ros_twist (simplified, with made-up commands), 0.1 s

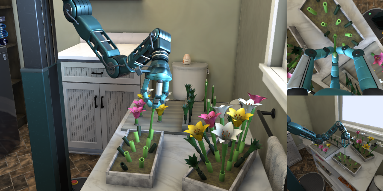R 457 -383 200, -13 -12 -98, -23 97 -9, 7, tips 0 -12 150, 10 6 150, -10 6 150. Base. Camera 527 -1429 585, -10 94 -32, 99 10 0

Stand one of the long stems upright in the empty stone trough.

twist: {linear: {x: -0.007, y: -0.008, z: -0.051}, angular: {x: 0.00, y: 0.00, z: 0.00}}
gripper: {position: 0.000}
thumb: {thumb_x: 0.000, thumb_y: 0.000, thumb_z: 0.000}
index: {index_x: 0.000, index_y: 0.000, index_z: 0.000}
middle: {middle_x: 0.000, middle_y: 0.000, middle_z: 0.000}
cmd_vel: {linear: {x: 0.000, y: 0.000}, angular: {z: 0.00}}
